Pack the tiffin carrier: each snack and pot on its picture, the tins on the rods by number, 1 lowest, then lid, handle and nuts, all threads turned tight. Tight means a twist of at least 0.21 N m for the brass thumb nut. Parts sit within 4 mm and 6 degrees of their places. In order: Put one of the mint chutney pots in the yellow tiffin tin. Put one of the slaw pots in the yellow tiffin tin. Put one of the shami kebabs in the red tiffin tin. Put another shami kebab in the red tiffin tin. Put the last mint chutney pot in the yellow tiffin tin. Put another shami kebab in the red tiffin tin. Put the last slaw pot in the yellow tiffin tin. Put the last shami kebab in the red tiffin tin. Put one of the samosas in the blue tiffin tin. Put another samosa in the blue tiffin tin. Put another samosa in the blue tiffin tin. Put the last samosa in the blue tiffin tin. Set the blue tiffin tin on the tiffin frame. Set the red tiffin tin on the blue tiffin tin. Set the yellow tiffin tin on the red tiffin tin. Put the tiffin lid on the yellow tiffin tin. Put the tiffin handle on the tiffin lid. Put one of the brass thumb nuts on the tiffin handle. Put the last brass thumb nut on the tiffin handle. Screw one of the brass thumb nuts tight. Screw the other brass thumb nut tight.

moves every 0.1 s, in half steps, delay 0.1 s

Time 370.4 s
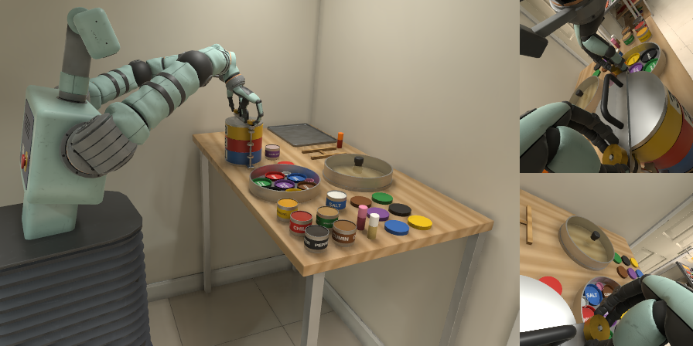C523 R495586563501600500588499452022t512521604i520556605m505556605e459537500 L481585600503600499421504561021t514478604i520445605m505443605e392556607

Rt502509498i500497499m500496499
Rt502513496i500495498m500494498 Lt497492498
Rt501511497i500496499m500495498 Lt498494498i499502499m500502499
Rt500503499i499499500m500499499 Lt499498500i500501500m500501500
R500496496500496500500t500499500i499501500m500501500 L500498496501496503500t500501500i500499500m500499500
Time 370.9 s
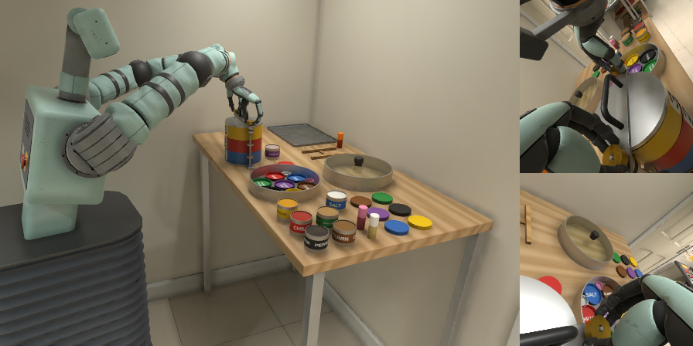C523 R495586563501600500588499452021t514522604i520556605m505556605e459537501 L481585600503600499421504561021t513478604i520445605m506443605e392557607

R500496496500484500500t500498500i500502500m500502500 L499498497501486503500t500501500i500498500
R500496496502472501500t500498500i500503500m500503500 L499496497499472502500t500501500i500497500m500497500
R500498496502446501500t500498500i500504500m500503500 L499496494499446502500t500502500i500497500m500497500e470472507
R499498494500422500500t500496500i500504500m500504500 L499496494499422502500t500505500i500494500m500495500
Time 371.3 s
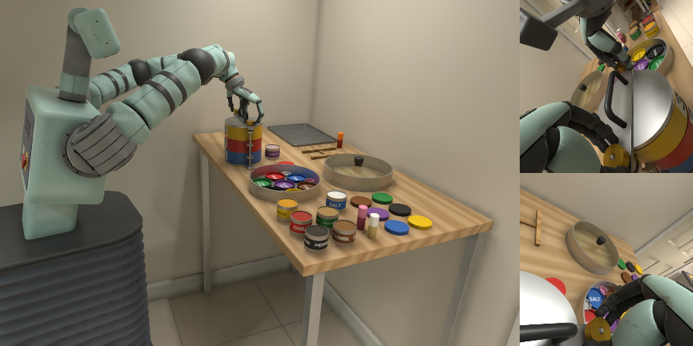C523 R495586563501600500593499462026t513519604i520558605m505558605e461535497 L481586601502600498415503552025t514481605i520443605m506442605e390556608

R497496493500412500500 L497496493499412502500m500497500
R499496494499408502500 L499496494497412501500t499502500
R499496497499408502500t500499500m500501500 L499496497497410501500
R501498498501408503500t500501500 L499498497496410502500
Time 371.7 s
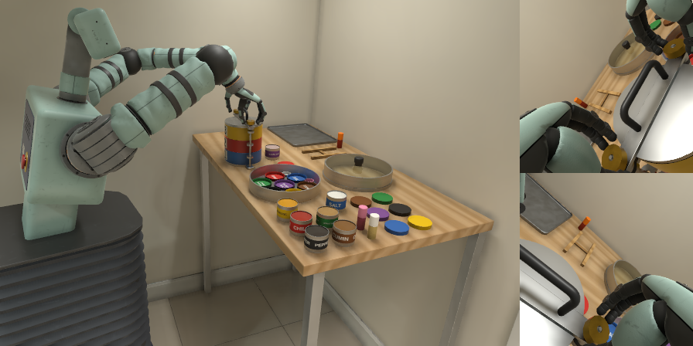C523 R495586563501600499597499525034t513515604i520561605m505561605e475532482 L481585600502600498400502491034t513485605i520438605m506438605e383545608

R501498498501408503500i500501500m500501500 L499498497496408502500
R500496496502408501500 L499496497497408501500
R500498496500408500500 L499496497499410502500
R499498497500416500500 L499496497499416502500e565466442
